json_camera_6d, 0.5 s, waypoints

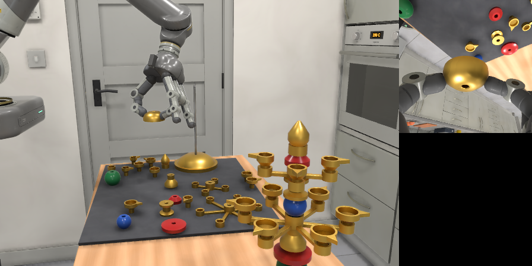R -127 -45 1005, -22 96 -15, 85 11 -51, 48, tips 0 -37 160, 30 108 170, 0 34 161, -30 100 174. Base. Camera 438, -2 -97 -25
{"arm": {"position": [-0.127, -0.045, 1.005], "rotation": [0.476, 0.245, 0.845, 0.851, 0.115, -0.512], "gripper": 0.048, "thumb": [0.000, -0.037, 0.160], "index": [0.030, 0.108, 0.170], "middle": [0.000, 0.034, 0.161], "ring": [-0.030, 0.100, 0.174]}, "base": [0.000, 0.000, 0.000]}

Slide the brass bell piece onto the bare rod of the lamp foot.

{"arm": {"position": [-0.051, -0.174, 1.134], "rotation": [0.394, 0.231, 0.890, 0.901, 0.093, -0.423], "gripper": 0.034, "thumb": [0.000, -0.022, 0.153], "index": [0.030, 0.109, 0.170], "middle": [0.000, 0.011, 0.151], "ring": [-0.030, 0.100, 0.175]}, "base": [0.000, 0.000, 0.000]}
